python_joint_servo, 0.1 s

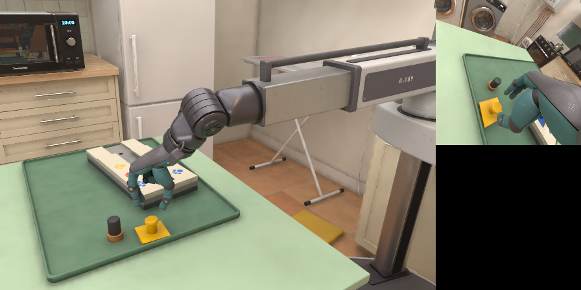R joints -7 86 191 -30 -62 55, 808 29 87, 0 0 -100, 77 -64 0, 40, tips 15 20 122, 24 75 123, 6 75 123, -9 31 78, -19 32 70. Torso joints 635. Camera 886 648 470, -31 -87 -38, -94 33 2
arm.servo_j([-0.130, 1.500, 0.191, -0.517, -1.088, 0.966])
arm.gripper.move(0.040)
arm.move_thumb(0.015, 0.020, 0.122)
arm.move_index(0.024, 0.075, 0.123)
arm.move_middle(0.006, 0.075, 0.123)
arm.move_ring(-0.009, 0.031, 0.078)
arm.move_little(-0.019, 0.032, 0.070)
torso.move(0.635)

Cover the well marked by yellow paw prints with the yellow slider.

arm.servo_j([-0.132, 1.481, 0.193, -0.528, -1.077, 0.988])
arm.move_thumb(0.015, 0.021, 0.122)
arm.move_index(0.024, 0.076, 0.122)
arm.move_little(-0.018, 0.032, 0.070)
